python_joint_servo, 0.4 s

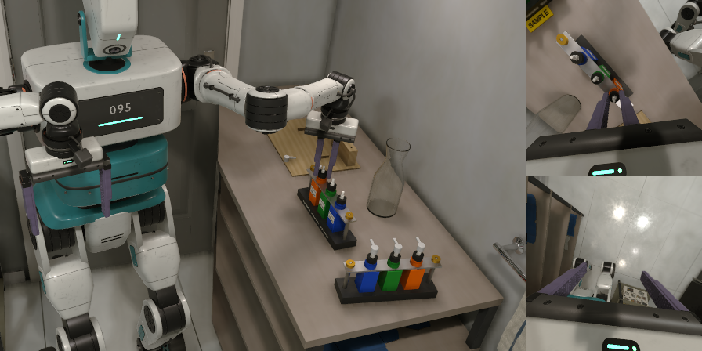R joints 121 47 -91 121 -61 97 -104, 333 -168 257, 0 0 -100, 0 -100 0, 128. L joints 105 -3 94 120 79 79 -158, 240 522 123, 0 0 -100, -67 -75 0, 23. Torso joints 327. Base. Camera 1310 -381 1088, -67 45 -58, 49 87 10
right.servo_j([2.105, 0.813, -1.590, 2.120, -1.063, 1.689, -1.807])
right.gripper.move(0.128)
left.servo_j([1.827, -0.047, 1.648, 2.095, 1.381, 1.387, -2.749])
left.gripper.move(0.023)
torso.move(0.327)
base.move(0.000, 0.000, 0.000)

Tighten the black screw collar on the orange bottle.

left.servo_j([1.819, -0.046, 1.643, 2.093, 1.384, 1.397, -2.652])
left.gripper.move(0.038)
